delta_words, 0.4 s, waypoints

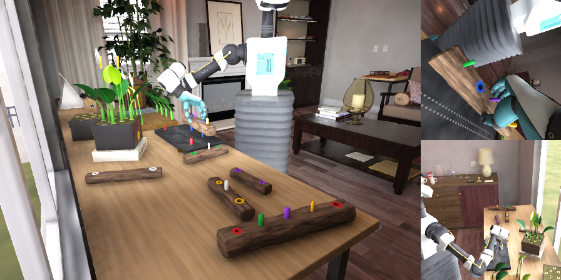R -68 296 1158, 20 90 -38, 88 1 48, 44, tips 15 16 124, 21 75 125, 4 75 125, -12 68 120, -28 71 109. Base. Camera 383, -1 32 95, 100 2 0

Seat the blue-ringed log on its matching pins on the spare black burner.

R down 11 away 1 close 15t501531491i499482496m500489496r500497499l500500500 B500500500
